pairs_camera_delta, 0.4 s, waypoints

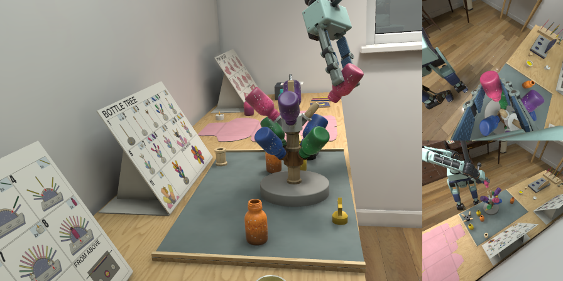R 295 -141 959, 16 93 -34, -81 -7 -58, 43. Base. Camera 458, -8 -96 -28

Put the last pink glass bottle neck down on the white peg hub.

position x=-14 y=-4 z=+32 rotation rx=-8.6 ry=-6.4 rz=+3.2 grip=-10 | base forward=+0 left=+0 turn_left=+0.0
